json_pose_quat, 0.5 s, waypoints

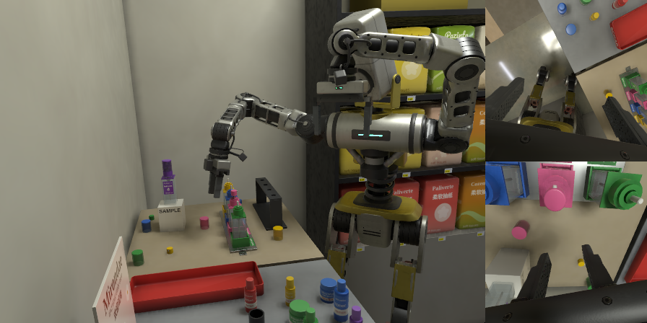R 332 -464 993, 17 -11 -98, 57 82 1, 43. L 404 -10 1237, 0 0 -100, 0 -100 0, 110. Base. Camera 1290 244 1395, -83 -51 -24, -51 86 -5
{"right": {"position": [0.332, -0.464, 0.993], "rotation": [0.100, 0.295, 0.950, -0.026], "gripper": 0.043}, "left": {"position": [0.404, -0.010, 1.237], "rotation": [0.000, 1.000, 0.000, 0.000], "gripper": 0.110}, "base": [0.000, 0.000, 0.000]}

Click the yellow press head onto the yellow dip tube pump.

{"right": {"position": [0.472, -0.543, 0.877], "rotation": [0.106, 0.071, 0.992, -0.006]}}
